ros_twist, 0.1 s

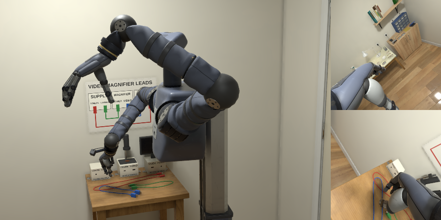R 334 -469 122, -16 -4 -99, 47 -88 -4, 11, tips 15 28 124, 15 65 125, 6 44 74, -10 40 66, -22 39 60. L 337 402 669, 0 0 -100, -100 0 0, 96, tips 15 12 123, 21 -106 124, 4 -106 125, -13 -107 122, -28 -104 102. Base. Camera 254 1545 880, -11 -97 -21, -99 12 -3

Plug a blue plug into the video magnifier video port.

right_twist: {linear: {x: -0.156, y: -0.048, z: -0.063}, angular: {x: -0.07, y: 0.54, z: -1.26}}
right_gripper: {position: 0.011}
right_thumb: {thumb_x: 0.000, thumb_y: 0.000, thumb_z: 0.000}
right_index: {index_x: 0.000, index_y: 0.000, index_z: 0.000}
right_middle: {middle_x: 0.000, middle_y: 0.000, middle_z: 0.000}
right_ring: {ring_x: 0.000, ring_y: 0.000, ring_z: 0.000}
right_little: {little_x: 0.000, little_y: 0.000, little_z: 0.000}
left_twist: {linear: {x: 0.000, y: 0.000, z: 0.000}, angular: {x: 0.00, y: 0.00, z: 0.00}}
left_gripper: {position: 0.096}
left_thumb: {thumb_x: 0.000, thumb_y: 0.000, thumb_z: 0.000}
left_index: {index_x: 0.000, index_y: 0.000, index_z: 0.000}
left_middle: {middle_x: 0.000, middle_y: 0.000, middle_z: 0.000}
left_ring: {ring_x: 0.000, ring_y: 0.000, ring_z: 0.000}
left_little: {little_x: 0.000, little_y: 0.000, little_z: 0.000}
cmd_vel: {linear: {x: 0.000, y: 0.000}, angular: {z: 0.00}}
